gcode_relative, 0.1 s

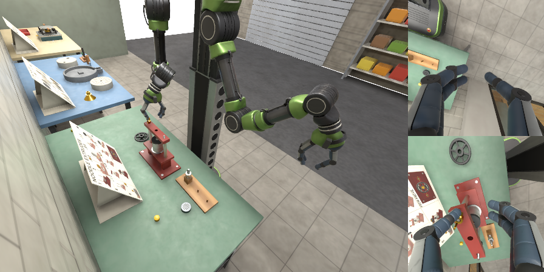R 293 30 256, 1 0 -100, -98 21 -1, 48, tips 0 -36 146, 12 30 147, -12 30 147. L 83 742 381, 0 0 -100, -26 97 0, 30, tips 0 24 146, 12 -23 147, -12 -23 147. Base. Camera 693 789 856, -55 -52 -65, -74 67 9

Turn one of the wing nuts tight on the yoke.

T1 G91 G1 X-1.6 Y6.8 Z0.0 A0.0 B0.0 C0.0 S43.5
T1 M100 (thumb) 0.0 1.7 -0.3
T2 G91 G1 X0.0 Y0.0 Z0.0 A0.0 B0.0 C0.0 S30.2
